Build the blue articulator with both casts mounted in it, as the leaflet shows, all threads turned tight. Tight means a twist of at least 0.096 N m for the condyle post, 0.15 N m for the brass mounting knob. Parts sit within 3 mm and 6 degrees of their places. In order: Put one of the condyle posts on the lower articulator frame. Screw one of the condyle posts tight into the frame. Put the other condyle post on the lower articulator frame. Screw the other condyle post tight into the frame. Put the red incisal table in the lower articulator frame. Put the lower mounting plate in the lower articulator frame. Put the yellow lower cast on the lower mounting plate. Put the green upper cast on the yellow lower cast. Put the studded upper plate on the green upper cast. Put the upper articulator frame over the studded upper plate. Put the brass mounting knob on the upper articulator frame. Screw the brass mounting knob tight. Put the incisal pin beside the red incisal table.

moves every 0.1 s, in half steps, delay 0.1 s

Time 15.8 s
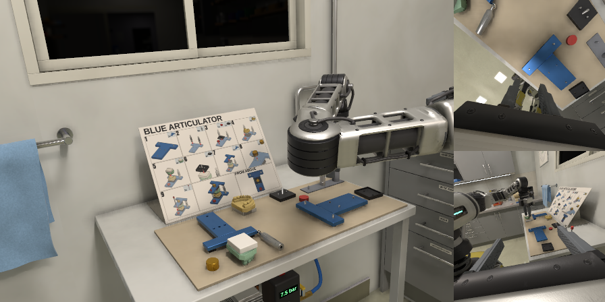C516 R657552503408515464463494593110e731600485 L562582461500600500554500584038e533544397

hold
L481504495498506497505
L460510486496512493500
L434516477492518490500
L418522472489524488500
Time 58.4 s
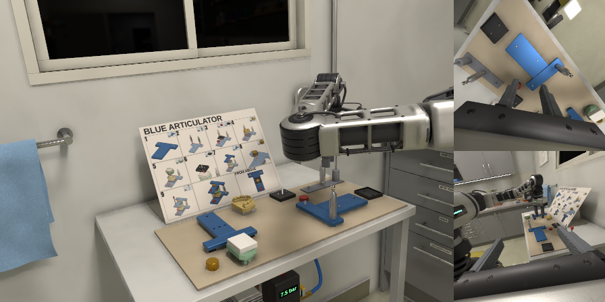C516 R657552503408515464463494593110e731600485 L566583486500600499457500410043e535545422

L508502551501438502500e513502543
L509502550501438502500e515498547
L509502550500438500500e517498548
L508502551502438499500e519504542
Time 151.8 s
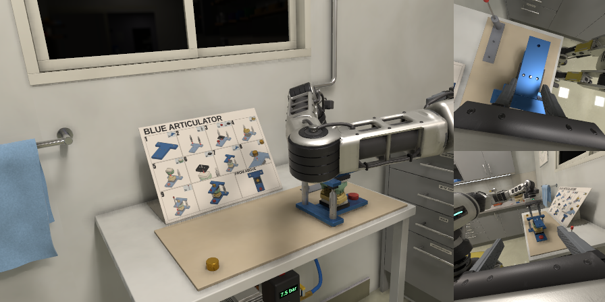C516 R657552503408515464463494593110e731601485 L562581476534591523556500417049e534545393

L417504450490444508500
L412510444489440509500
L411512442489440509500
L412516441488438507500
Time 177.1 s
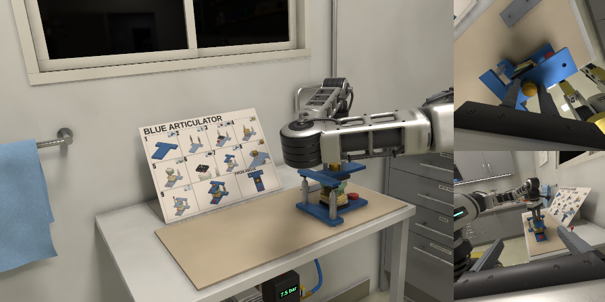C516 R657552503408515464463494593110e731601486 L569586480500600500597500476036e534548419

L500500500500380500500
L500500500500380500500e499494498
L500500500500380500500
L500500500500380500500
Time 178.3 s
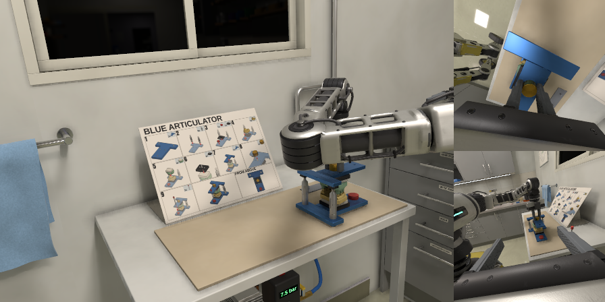C516 R657552503408515464463494593110e731601486 L569586480500600501433500574027e534549419

hold
hold
L500500500500548500500
L500500500498598501500e499496498
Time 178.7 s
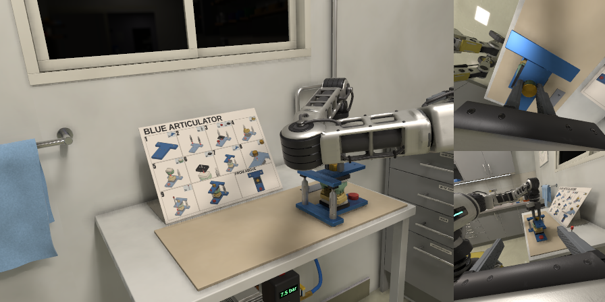C516 R657552503408515464463494593110e731601486 L569586480500600501443500582027e534549419

L500500500498616501500
L500500500500618500500
L502500499500618500500
L502500499500618500500
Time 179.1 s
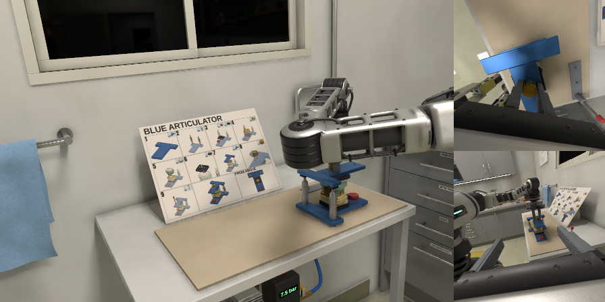C516 R657552503408515464463494593110e731600485 L569586480500600501515499599027e534549419

L500500500500618500500
L500500500500618500500
L500500500500618500500
L500500500500618500500e499492503
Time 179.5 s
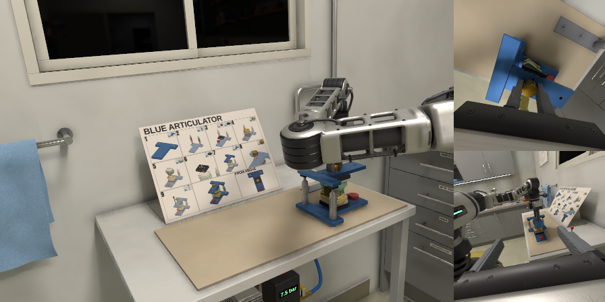C516 R657552503408515464463494593110e731600485 L569586480501600500590499543027e535549419

L500500500500618500500
L500500500500618500500
L500500500501618502500
L500500500501618502500
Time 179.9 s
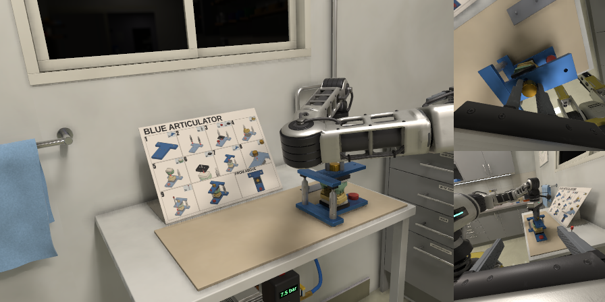C516 R657552503408515464463494593110e731601486 L569586480500600500591500458027e534548419

L500500500500616500500
L500500500500616500500
L498500501500618500500
L498500501500618500500e499494498
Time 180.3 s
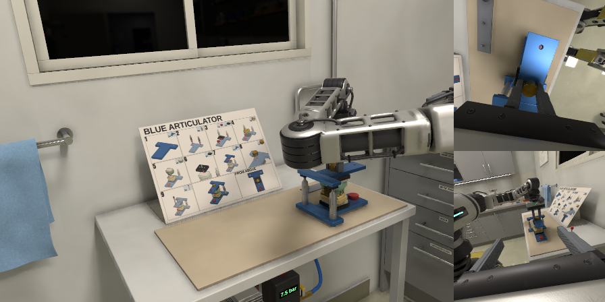C516 R657552503408515464463494593110e731601486 L569586480500600500527500404027e534549419

L500500500500618500500
L500500500502618499500
L500500500502618499500
L500500500500618500500
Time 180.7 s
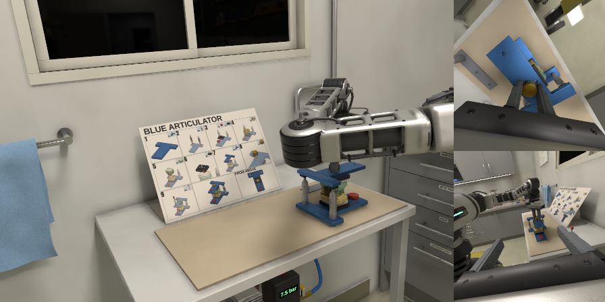C516 R657552503408515464463494593110e731601486 L569586480500600500453500412027e534548419

L500500500500618500500
L500500500500618500500
L501500502500618500500
L501500502500612500500e499494498
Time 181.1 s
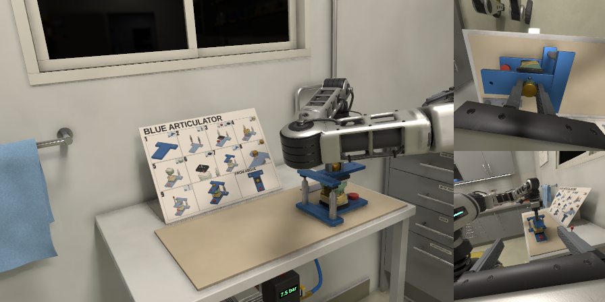C516 R657552503408515464463494593110e731601486 L569586480500600500401500490027e534549419

L500500500500584500500
L500500500500554500510
L500500500499526498509
hold
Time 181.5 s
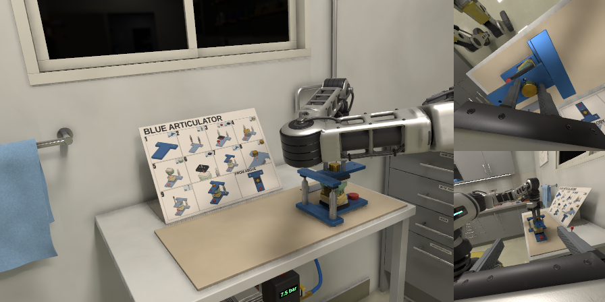C516 R657552503408515464463494593110e731601485 L569586480500600500406500534036e534548419

L500500500500500500500
L500500500500492500500
L500500500500450500500
L500500500500404500500
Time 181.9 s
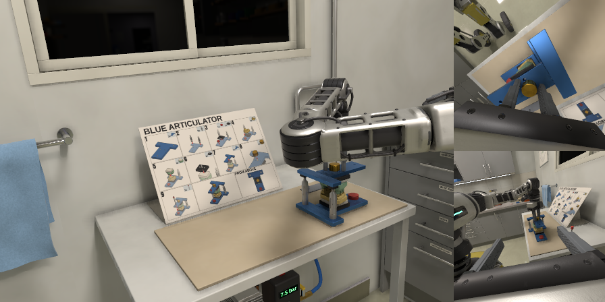C516 R657552503408515464463494593110e731601485 L569586480500600500402500520036e534548419

L500500500500384500500
L500500500500380500500
L500500500500380500500
L500500500500380500500
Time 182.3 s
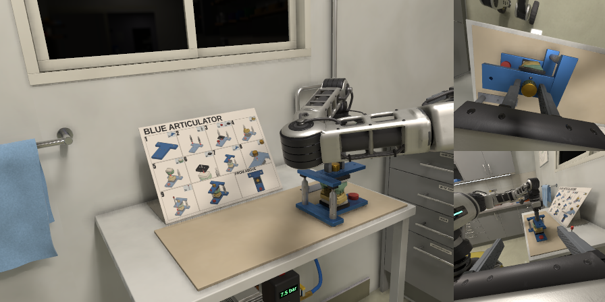C516 R657552503408515464463494593110e731600485 L569586480500600500422500438036e534549419

L500500500500380500500
L500500500500380500500e499496498
L500500500500380500500
L500500500500378500500
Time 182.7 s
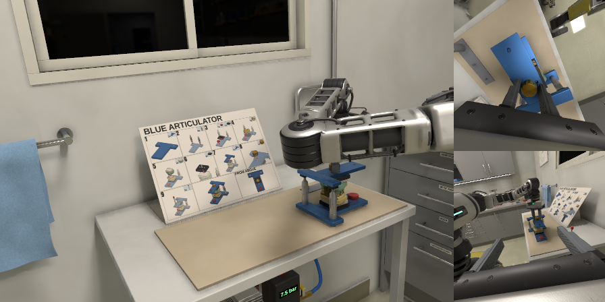C516 R657552503408515464463494593110e731600485 L569586480500600500499500400036e534548419

L500500500500378500500
L500500500500380500500
L500500500500380500500
L500500500500380500500e499498498
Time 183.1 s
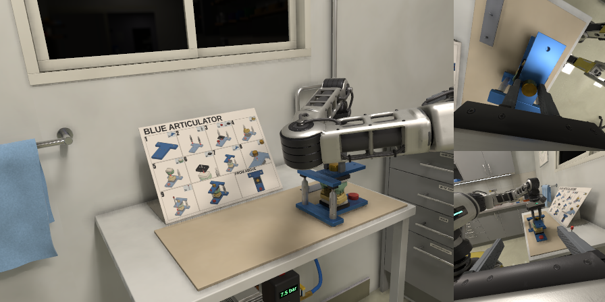C516 R657552503408515464463494593110e731600485 L569586480500600500577500437036e534549419

L500500500500380500500
L500500500500380500500
L500500500500378500500
L500500500500378500500
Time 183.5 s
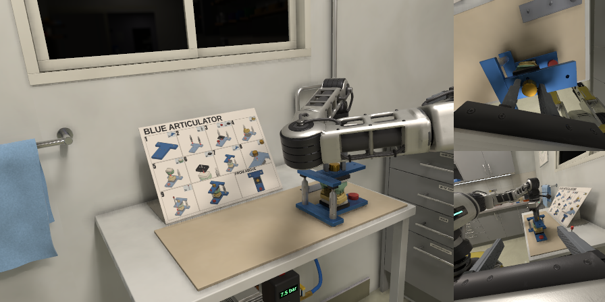C516 R657552503408515464463494593110e731601485 L569586480500600500598500521036e534549419

L500500500500380500500e499498498
L500500500500380500500
L500500500500380500500
L500500500500380500500
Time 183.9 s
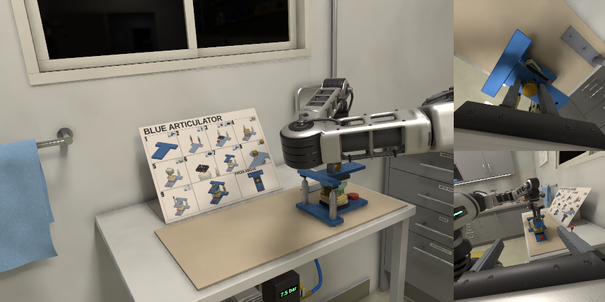C516 R657552503408515464463494593110e731601485 L569586480500600500546500589036e534549419

L500500500500380500500
L500500500500380500500e499498498
L500500500500380500500
L500500500500386500464
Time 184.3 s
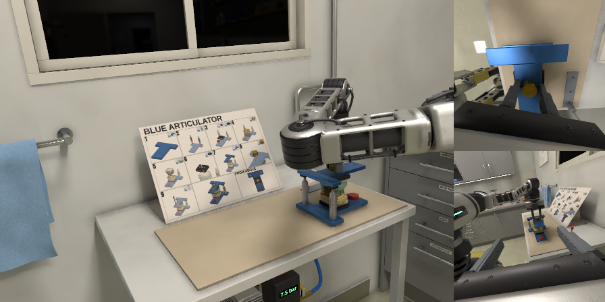C516 R657552503408515464463494593110e731600485 L569586480500600501460499592036e534549419

L500502500500428500500
L500500500499474498500
hold
L500500500500500500500
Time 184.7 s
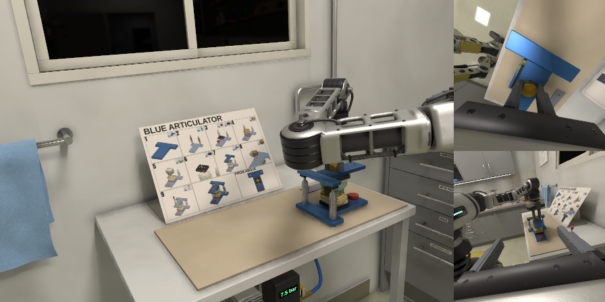C516 R657552503408515464463494593110e731600485 L569586480500600500433500574027e534549419

hold
hold
L500500500500548500500
L500500500500598500500
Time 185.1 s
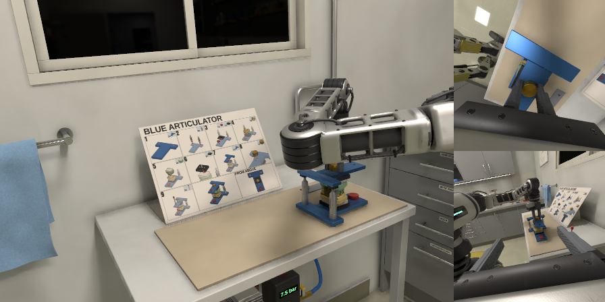C516 R657552503408515464463494593110e731600485 L569586480500600500443500582027e534549419

L500502500500618500500
L500502500500618500500e500494500
L502502499500618500500
L502502499500618500500
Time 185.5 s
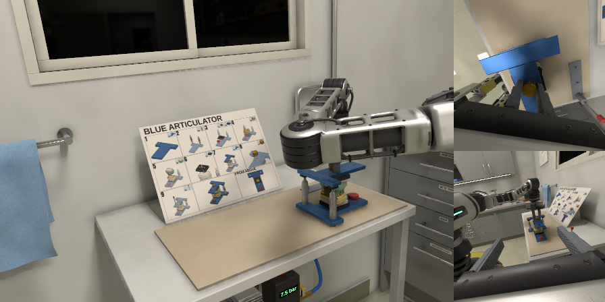C516 R657552503408515464463494593110e731600485 L569586480500600500515499599027e534549419

L500502500500618500500
L500502500500618500500
L500502500500618500500
L500502500500620500500
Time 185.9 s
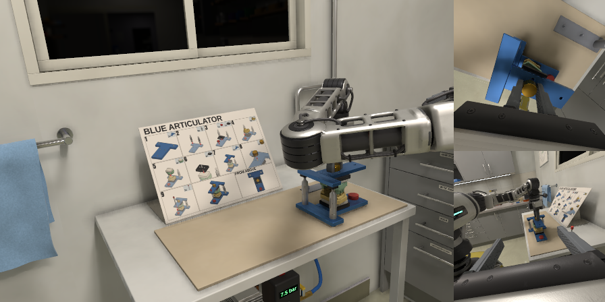C516 R657552503408515464463494593110e731600485 L569586480500600500591500542027e534549419

L500502500500620500500
L500502500500618500500e498496497
L498502501500618500500
L498502501500618500500
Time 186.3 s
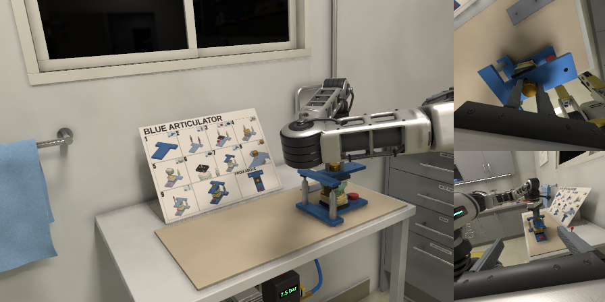C516 R657552503408515464463494593110e731601485 L569586480500600500590500457027e534548419

L498502501500618500500
L498502501500618500500
L498502501500618500500
L498502501500618500500
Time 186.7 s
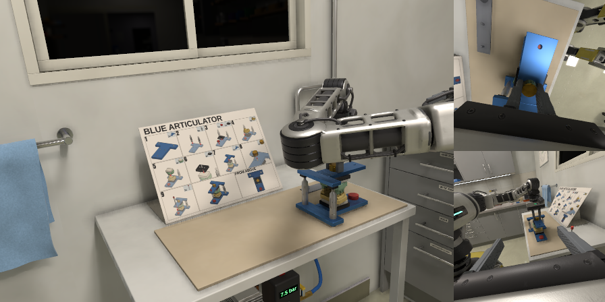C516 R657552503408515464463494593110e731601485 L569586480500600500525500403027e534549419

L498502501500608500500
L498502501500596500500
L498502501500584500500e498494497
L498502501500576500500
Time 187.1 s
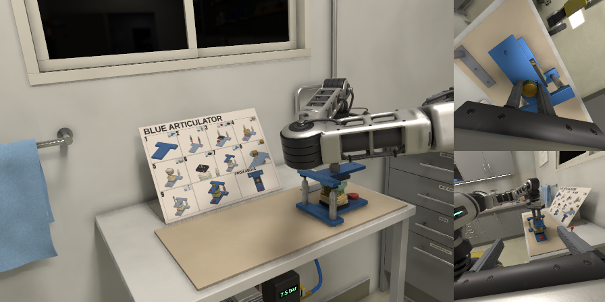C516 R657552503408515464463494593110e731601485 L569586480500600500455500411027e534548419

L498502501500568500500
L500502500500556500500
L500502500500534500500
hold
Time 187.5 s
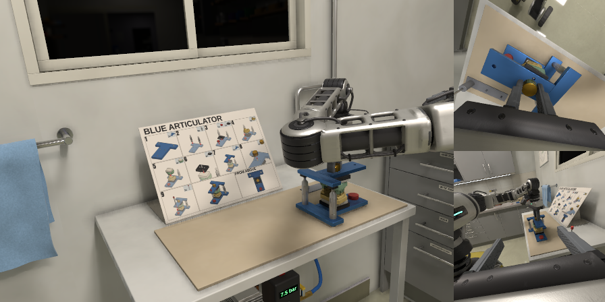C516 R657552503408515464463494593110e731601485 L569586480500600500426500432027e534548419

hold
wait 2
L500502500500502500511
hold
hold
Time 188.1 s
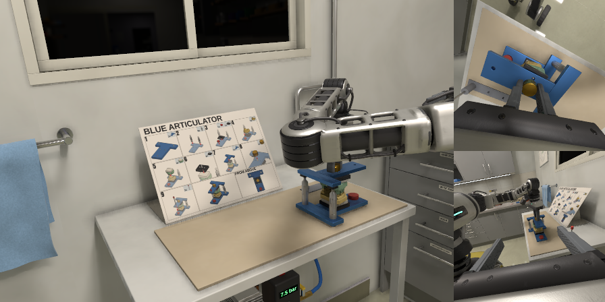C516 R657552503408515464463494593110e731601485 L569586480500600500425500434028e534548419

hold
hold
hold
L498480501
L499460503500498500500
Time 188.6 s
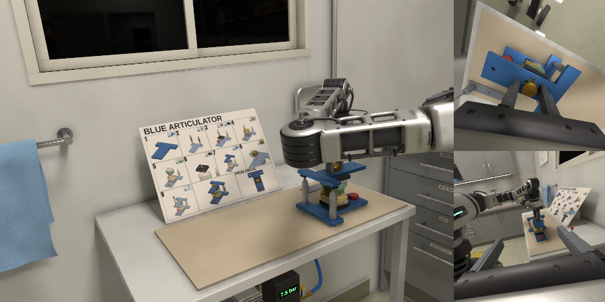C516 R657552503408515464463494593110e731601485 L569585480500600500424500435038e534548419

L506454515498484497500e503482521
Re500500500 L512460530496466493500e505470534
L516472541494452490500e507462542
L518484549493442488500e511474544
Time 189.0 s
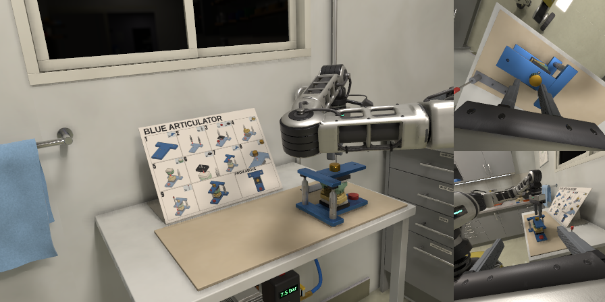C516 R657552503408515464463494593110e731601485 L571577486505600498440501420038e535542426

L520486556492438486500
L522490556494438485500
L522494556496440484500
L521498559498438485500
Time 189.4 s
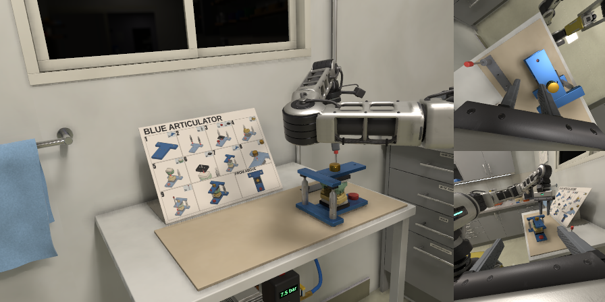C516 R657552503408515464463494593110e731601485 L576575498517599498482501402038e539541435

L520500560501438486500
L520500560503438485500
L520502560505438484500
L518506561506438485500
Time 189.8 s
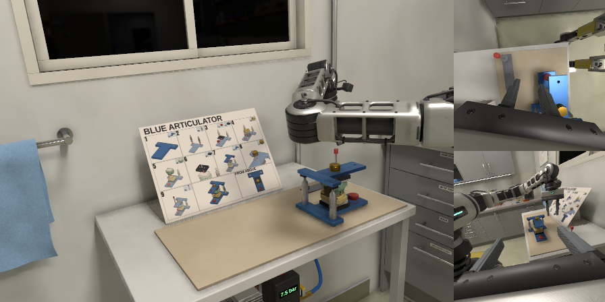C516 R657552503408515464463494593110e731601485 L580575511527596509528501404038e541542441

L518510561507440487500
L517512564508440486500
L516512562511438487500
L514512558512440489500
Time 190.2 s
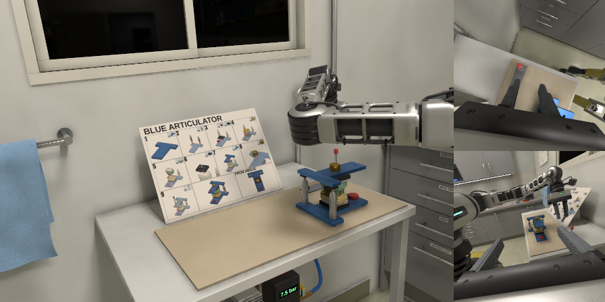C516 R657552503408515464463494593110e731601485 L584577524528592527568501426038e543544444

L512510546509454491500
L507508533506468494500
L503504517503482498500
L503502505502494499500
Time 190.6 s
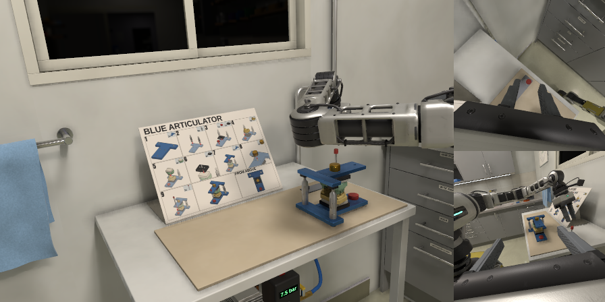C516 R657552503408515464463494593110e731601485 L586579531524589538584500446038e545546446

L500500500
hold
hold
hold
L504516503
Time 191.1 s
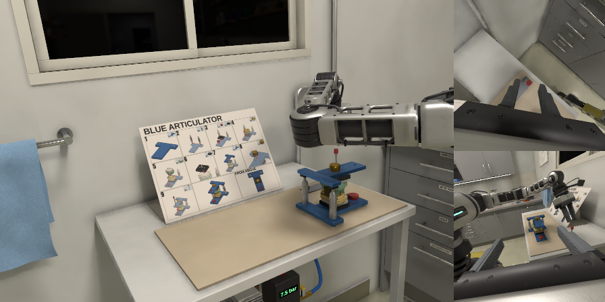C516 R657552503408515464463494593110e731601485 L586579532524589539585500447038e545546446

L506532506
L507546508
L505546509500502500500
L504538507
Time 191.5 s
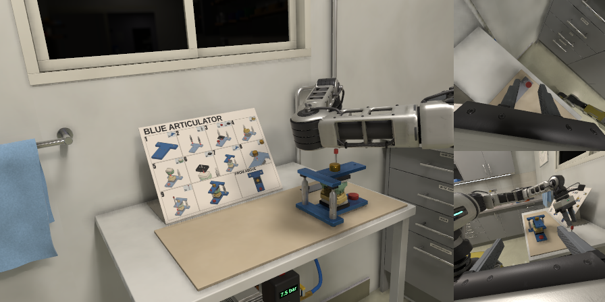C516 R657552503408515464463494593110e731601485 L587584533524589538584500446038e545548446

L503526505
L504514503
hold
hold
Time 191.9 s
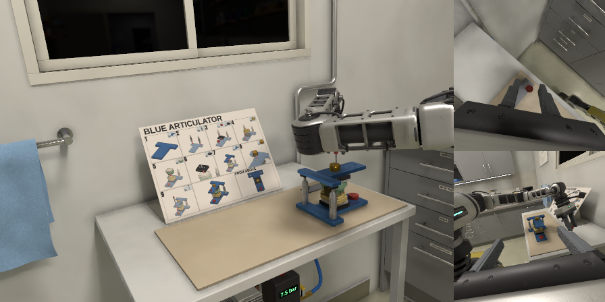C516 R657552503408515464463494593110e731601485 L587591534525589538584500446038e546551447

hold
L500498500500500500462
hold
L500500500
hold
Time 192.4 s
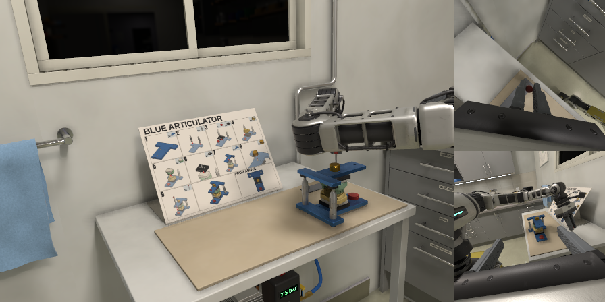C516 R657552503408515464463494593110e731601485 L587590534525589538584500446013e546551447

L500492500
L500476500
L500460500
L500450500
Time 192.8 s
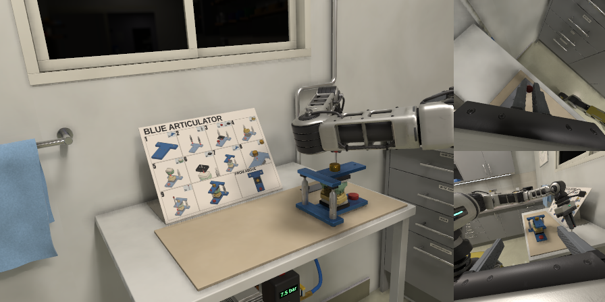C516 R657552503408515464463494593110e731601485 L587587534524589538584500446013e546549447

L500450500
L500456500
L500470500
hold
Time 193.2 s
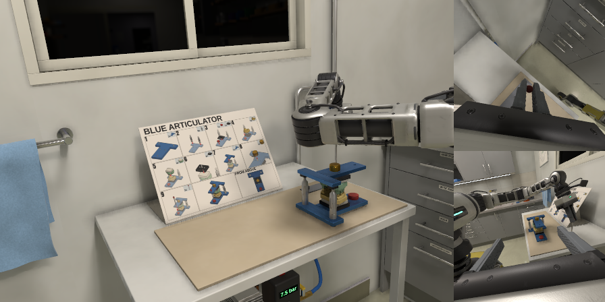C516 R657552503408515464463494593110e731601485 L587577534525589538584500446013e546545448

hold
hold
hold
hold
L500488484500502500500
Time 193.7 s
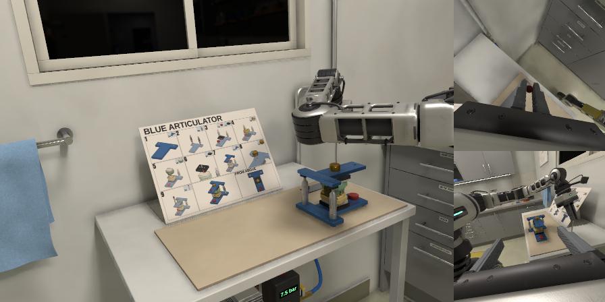C516 R657552503408515464463494593110e731601485 L587577534525589538584500446013e546545448

L498474464500506500500
L499456441500510500500
L499448425499514498500
L500446413499516498500
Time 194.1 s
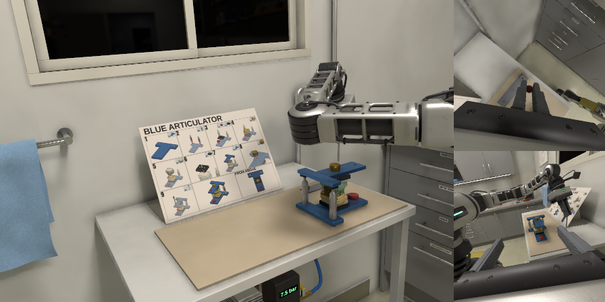C516 R657552503408515464463494593110e731601485 L587569522527589537580500440013e542542441

L499448409500516500500
L499454404498518501500
L501462403497518499500
L500472406497518499500
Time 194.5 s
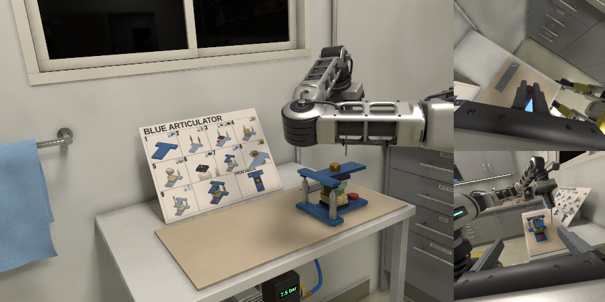C516 R657552503408515464463494593110e731601485 L587559502531589533572500431013e536540428

L499484416498516501500
L498506444500510500500
L501522472499504498500
L501520490
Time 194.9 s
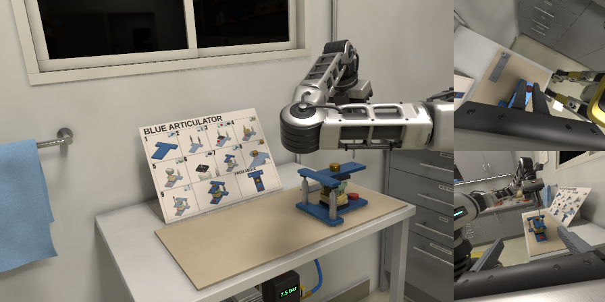C516 R657552503408515464463494593110e731601485 L587559490534589530567500426013e534540417

hold
hold
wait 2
L500506500500502500500
L500512500
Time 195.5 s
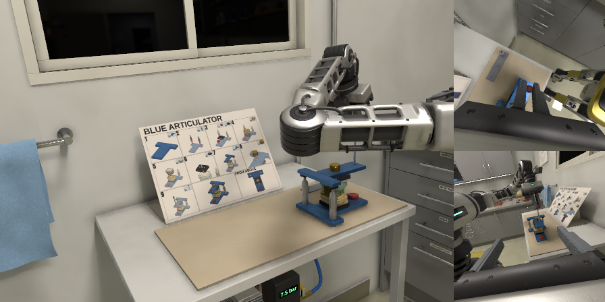C516 R657552503408515464463494593110e731601485 L587560489534589530567500426013e534541417

L500514500
L500510500
L500506500
hold
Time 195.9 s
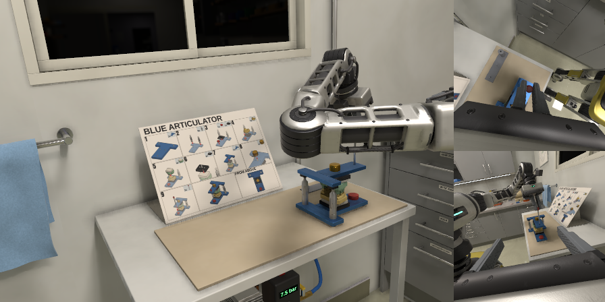C516 R657552503408515464463494593110e731601485 L587563489534589530566500425013e534542416

hold
hold
hold
L500512500
L500526500
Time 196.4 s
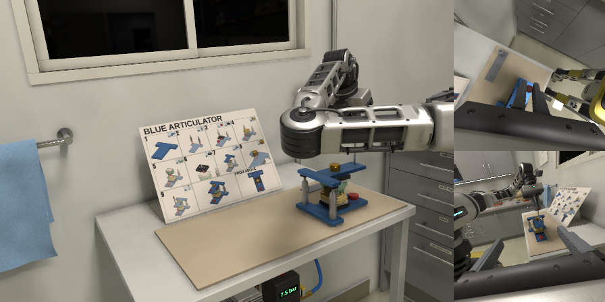C516 R657552503408515464463494593110e731601485 L587563489534589530566500425013e534542416

L500534500
L500536500
L500536500
L499536498
